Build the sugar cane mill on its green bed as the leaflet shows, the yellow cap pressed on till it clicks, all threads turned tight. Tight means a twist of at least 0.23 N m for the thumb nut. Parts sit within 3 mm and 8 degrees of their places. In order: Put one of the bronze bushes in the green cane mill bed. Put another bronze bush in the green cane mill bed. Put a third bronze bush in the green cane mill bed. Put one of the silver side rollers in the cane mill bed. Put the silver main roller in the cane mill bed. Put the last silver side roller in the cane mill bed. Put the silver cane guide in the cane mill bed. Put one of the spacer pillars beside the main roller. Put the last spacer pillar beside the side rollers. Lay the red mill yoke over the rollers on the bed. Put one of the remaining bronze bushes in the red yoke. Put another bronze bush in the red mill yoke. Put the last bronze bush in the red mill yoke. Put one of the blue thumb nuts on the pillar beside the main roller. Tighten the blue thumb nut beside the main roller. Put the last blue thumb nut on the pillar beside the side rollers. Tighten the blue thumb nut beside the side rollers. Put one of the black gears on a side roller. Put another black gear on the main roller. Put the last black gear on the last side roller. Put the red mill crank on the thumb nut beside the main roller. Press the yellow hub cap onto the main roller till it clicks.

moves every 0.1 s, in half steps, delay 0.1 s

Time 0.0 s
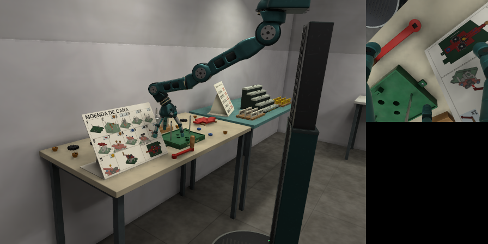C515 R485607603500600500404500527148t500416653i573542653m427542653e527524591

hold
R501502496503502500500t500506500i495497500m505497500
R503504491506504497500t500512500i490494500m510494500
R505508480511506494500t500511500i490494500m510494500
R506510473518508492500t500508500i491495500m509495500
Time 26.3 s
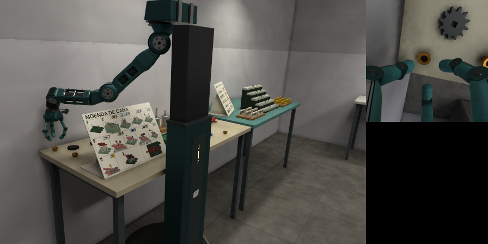C515 R337615595500600500560500420044t500470652i526515652m474515652e413553587

R510414493501510498500
R510414493501510498500
R508418492501508498500
R507436494501506498500
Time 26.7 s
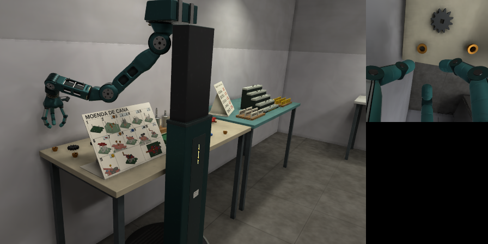C515 R339597594500600500554500416044t500470652i526515652m474515652e413552586

R506458496498504499500
R503480499498502499500
hold
hold
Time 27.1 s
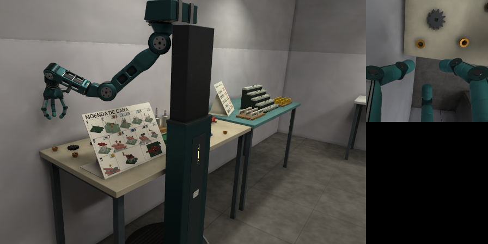C515 R340587593500600500552500414044t500470652i526515652m474515652e411551585

hold
R500496500
R500482500e500482500
R500464500e500464500
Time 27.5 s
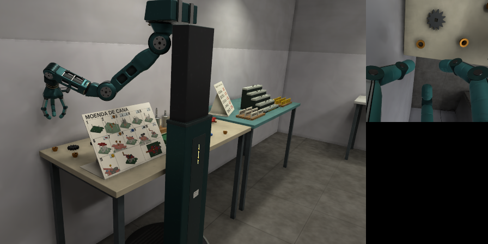C515 R340587593500600500552500414044t500470652i526515652m474515652e411550585

R500452500e498454499
R502448501e498454499
R500448500e498454499
R500458500e500456500
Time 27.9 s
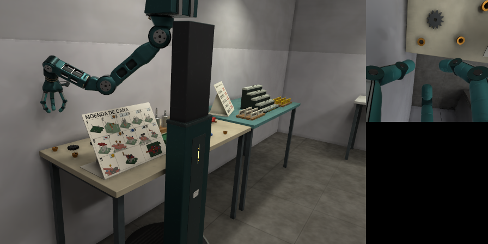C515 R340577593500600500552500414044t500470652i526515652m474515652e411542585

R500472500e503462499
hold
hold
hold
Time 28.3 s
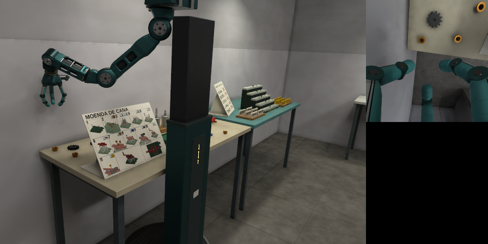C515 R340571593500600500552500414044t500470652i526515652m474515652e411534585

R500498500
hold
R503502499500502500500
R506510496500506500500
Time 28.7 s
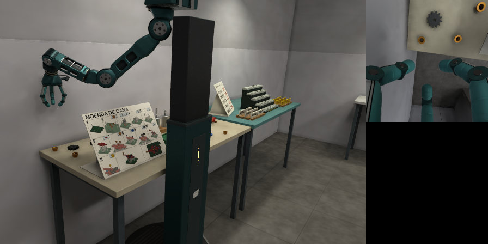C515 R340571593500600500552500414044t500470652i526515652m474515652e411535585

R514520493500512500500
R523534488500520500500
R531544485500526500500
R536552483500528500500
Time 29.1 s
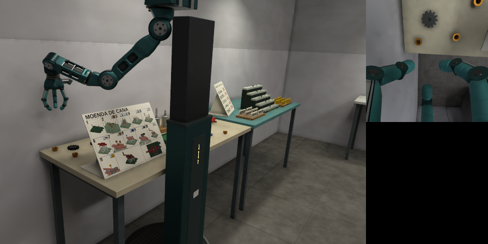C515 R344577591500600500542500409044t500470652i526515652m474515652e413537584

R536556483500530500500
R536558483501532498500
R539558482501532498500
R537556481500532500500
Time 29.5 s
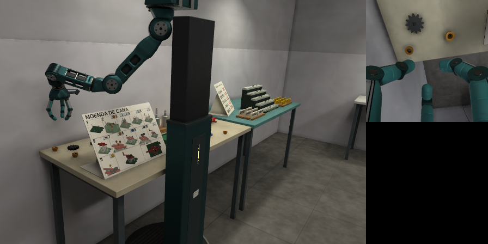C515 R351588588500600500520500402044t500470652i526515652m474515652e418541582

R537558481500530500500
R537558481500530500500
R537560481500532500500
R537560481500532500500
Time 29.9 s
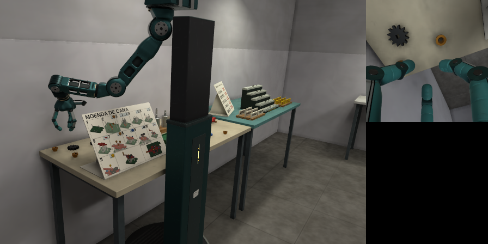C515 R359601584500600500497500400044t500470652i526515652m474515652e423544581

R536564483500530500500
R534570482500530500500
R528566486500526500500
R517552490498516499500
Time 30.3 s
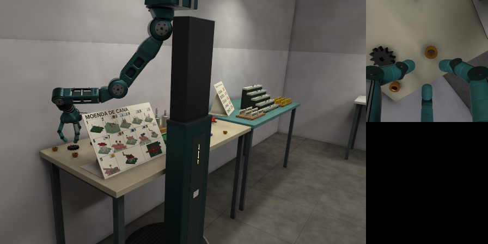C515 R367615580500600501475501403044t500470652i526515652m474515652e425546580

R508534497498506499500
R503516499
R500504500
R500500500500500500500
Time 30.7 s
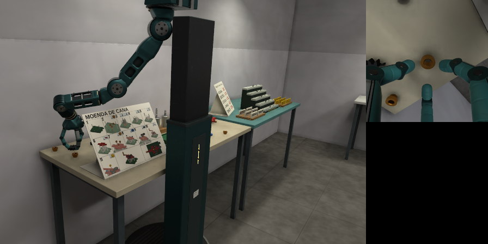C515 R368621579500600500470500405044t500470652i526515652m474515652e424545579

hold
R500502500
R500510500
R499520497
R499530497
